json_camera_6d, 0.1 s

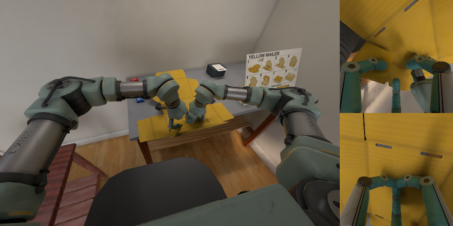R 134 25 666, -7 48 87, -8 87 -49, 0, tips 0 -9 132, 7 2 130, -6 4 131. L 65 43 563, 34 55 76, -20 -75 63, 44, tips 0 31 133, 25 -15 133, -26 -15 133. Base. Camera 505, 0 -68 -73
{"right": {"position": [0.134, 0.025, 0.666], "rotation": [0.995, 0.102, 0.018, -0.080, 0.869, -0.489], "gripper": 0.000, "thumb": [0.000, -0.009, 0.132], "index": [0.007, 0.002, 0.130], "middle": [-0.006, 0.004, 0.131]}, "left": {"position": [0.065, 0.043, 0.563], "rotation": [-0.919, 0.366, 0.146, -0.199, -0.751, 0.630], "gripper": 0.044, "thumb": [0.000, 0.031, 0.133], "index": [0.025, -0.015, 0.133], "middle": [-0.026, -0.015, 0.133]}, "base": [0.000, 0.000, 0.000]}

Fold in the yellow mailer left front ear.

{"right": {"position": [0.135, 0.031, 0.672], "rotation": [0.995, 0.102, 0.021, -0.079, 0.867, -0.492], "gripper": 0.000, "thumb": [0.000, -0.007, 0.132], "index": [0.006, 0.004, 0.131], "middle": [-0.003, 0.004, 0.131]}, "left": {"position": [0.039, 0.020, 0.558], "rotation": [-0.857, 0.504, 0.107, -0.362, -0.736, 0.572], "gripper": 0.044, "thumb": [0.000, 0.030, 0.133], "index": [0.025, -0.016, 0.133], "middle": [-0.026, -0.015, 0.132]}, "base": [0.000, 0.000, 0.000]}
